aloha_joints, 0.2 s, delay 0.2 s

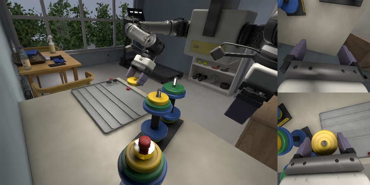R joints 91 24 -99 101 53 -77 -93, 596 -56 226, 58 -3 -82, -4 -100 0, 73. L joints 100 50 -97 78 105 -87 -54, 606 348 307, 2 -17 -99, -99 -14 1, 94. Torso joints 380. Base. Camera 977 396 479, -59 -65 -48, -76 65 6
[1.753, 0.874, -1.698, 1.363, 1.825, -1.510, -0.944, 1.00, 1.583, 0.418, -1.729, 1.764, 0.931, -1.345, -1.631, 0.78, 0.380, 0.000, 0.000, 0.000]

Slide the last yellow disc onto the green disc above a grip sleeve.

[1.762, 0.873, -1.715, 1.363, 1.833, -1.501, -0.947, 1.00, 1.673, 0.230, -1.639, 1.815, 1.051, -1.619, -1.386, 0.67, 0.382, 0.000, 0.000, 0.000]
